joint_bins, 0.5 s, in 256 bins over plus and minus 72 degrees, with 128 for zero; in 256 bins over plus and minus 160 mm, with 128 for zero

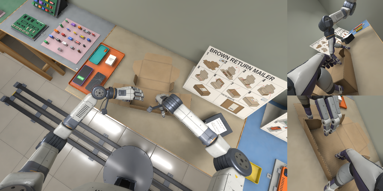R joints 51 34 -71 96 49 -72 29, 510 -110 835, -27 -17 -95, 82 47 -32, 96, tips 15 -10 124, 21 102 125, 3 104 125, -12 107 122, -28 105 102. L joints 19 24 -28 92 84 -57 -61, 512 41 868, 13 -46 -88, -23 85 -48, 71, tips 12 0 124, 21 -86 125, 4 -86 125, -13 -87 122, -28 -88 109. Torso joints 750. Base. Camera 303 -37 1645, 30 5 -95, 24 -97 2

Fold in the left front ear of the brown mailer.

128 128 128 128 128 128 128 213 128 127 128 128 128 128 128 129 128 128 128 128 128 128 128 132 126 123 130 131 119 126 152 130 124 128 128 128 128 128 128 128 128 128 128 128 128 128 128 128 128 128
